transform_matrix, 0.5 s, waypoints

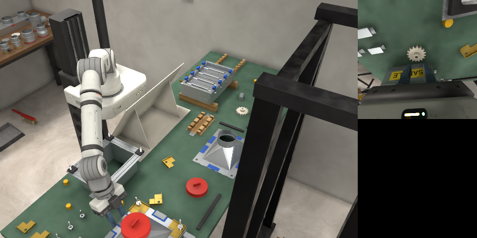R 625 -528 75, 34 -2 -94, 6 100 0, 32. Base. Camera 1162 -929 1051, -44 63 -64, 82 57 -1
matrix: -0.937 0.058 0.343 0.625 0.053 0.998 -0.024 -0.528 -0.344 -0.004 -0.939 0.075; gripper: 0.032
base: 0.000 0.000 0.000

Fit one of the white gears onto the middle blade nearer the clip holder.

matrix: -0.937 0.058 0.344 0.625 0.053 0.998 -0.024 -0.528 -0.344 -0.004 -0.939 0.026
